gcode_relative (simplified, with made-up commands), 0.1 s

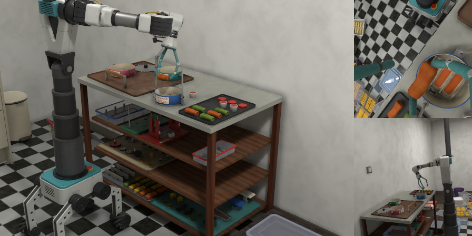R 353 -386 163, -40 -1 -92, 92 2 -40, 79, tips 0 -46 200, 39 23 200, -40 23 200. Base. Camera -1514 -2126 995, 69 61 -39, 66 -75 0

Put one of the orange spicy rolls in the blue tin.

G91 G1 X-0.3 Y0.1 Z-22.8 A0.0 B0.0 C0.0 S63.8
